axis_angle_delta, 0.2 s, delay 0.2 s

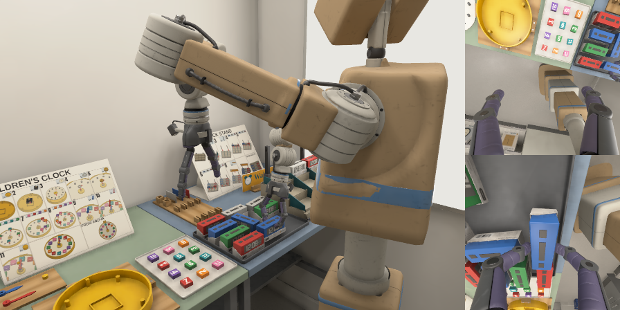R 340 -181 65, 9 25 -96, -95 32 0, 34, tips 0 -25 145, 0 25 146. L 368 180 339, 0 0 -100, 0 -100 0, 126, tips 0 75 146, 0 -74 147. Base. Camera -98 811 636, 49 -83 -29, -87 -50 -3

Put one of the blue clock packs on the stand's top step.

right position: -0.2 -0.1 7.5; rotation: -0.15 0.99 0.08 0.1; gripper: 1.9; thumb: 0.0 1.1 -0.3; index: 0.0 -1.7 -0.5
left position: 0.0 0.0 0.0; rotation: 0.09 -1.00 -0.02 0.1
base: 0.0 0.0 0.0
